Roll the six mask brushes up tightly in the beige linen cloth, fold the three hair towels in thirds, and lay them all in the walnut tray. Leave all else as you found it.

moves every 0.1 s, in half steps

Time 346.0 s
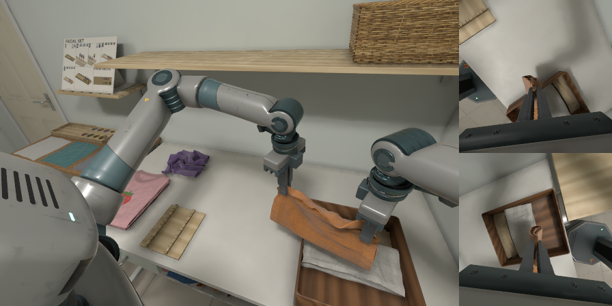C533 R575620333510599510428514432008e584544243 L535620375510599510573486567008e451543404

hold
hold
hold
hold
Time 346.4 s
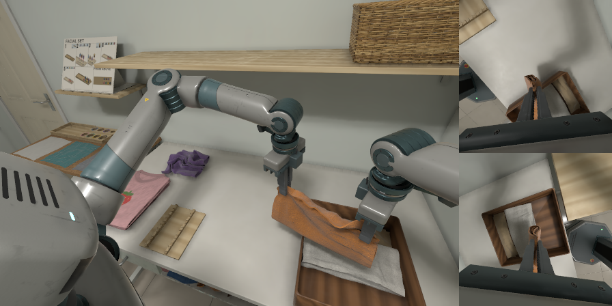C533 R575620333510599510428514432008e584544243 L535620375510599510573486568008e451543404

hold
hold
hold
hold
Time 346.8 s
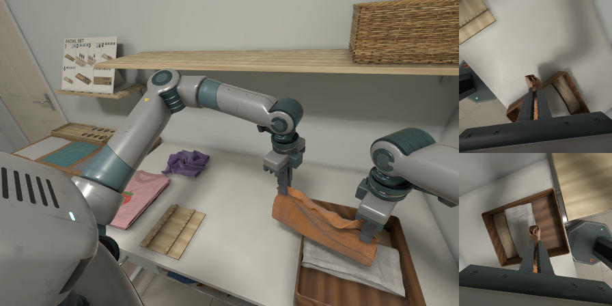C533 R575620333510599510428514432008e584544243 L535620375510599510573486568008e451543404

hold
hold
hold
hold
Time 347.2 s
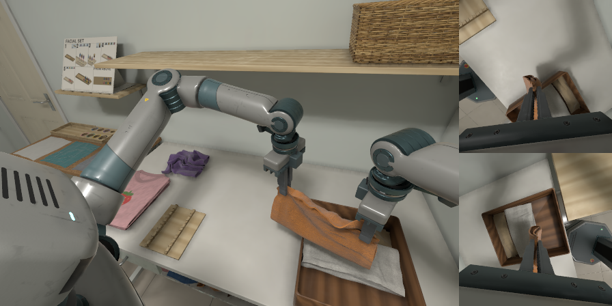C533 R575620333510599510428514432008e584544243 L535620375510599510573486568008e451543404

hold
hold
hold
hold
